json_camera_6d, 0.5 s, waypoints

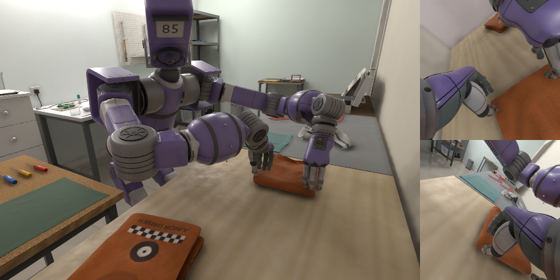R 159 98 783, 8 90 43, 49 -41 77, 33, tips 15 23 124, 21 71 125, 4 71 125, -13 71 122. L 298 120 710, 8 89 44, 49 -42 76, 33, tips 14 -23 125, 21 -70 126, 4 -71 125, -13 -71 122. Base. Camera 418, -2 -94 -34
{"right": {"position": [0.159, 0.098, 0.783], "rotation": [-0.867, -0.150, 0.475, 0.491, -0.414, 0.766], "gripper": 0.033, "thumb": [0.015, 0.023, 0.124], "index": [0.021, 0.071, 0.125], "middle": [0.004, 0.071, 0.125], "ring": [-0.013, 0.071, 0.122]}, "left": {"position": [0.298, 0.120, 0.710], "rotation": [-0.868, -0.154, 0.473, 0.491, -0.422, 0.762], "gripper": 0.033, "thumb": [0.014, -0.023, 0.125], "index": [0.021, -0.070, 0.126], "middle": [0.004, -0.071, 0.125], "ring": [-0.013, -0.071, 0.122]}, "base": [0.000, 0.000, 0.000]}

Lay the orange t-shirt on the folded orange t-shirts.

{"right": {"position": [0.163, 0.124, 0.797], "rotation": [-0.865, -0.155, 0.477, 0.494, -0.422, 0.760], "gripper": 0.032, "thumb": [0.015, 0.023, 0.124], "index": [0.021, 0.071, 0.125], "middle": [0.004, 0.071, 0.125], "ring": [-0.013, 0.071, 0.122]}, "left": {"position": [0.303, 0.147, 0.726], "rotation": [-0.867, -0.148, 0.475, 0.490, -0.418, 0.765], "gripper": 0.033, "thumb": [0.015, -0.022, 0.125], "index": [0.021, -0.071, 0.126], "middle": [0.004, -0.071, 0.126], "ring": [-0.013, -0.071, 0.122]}, "base": [0.000, 0.000, 0.000]}
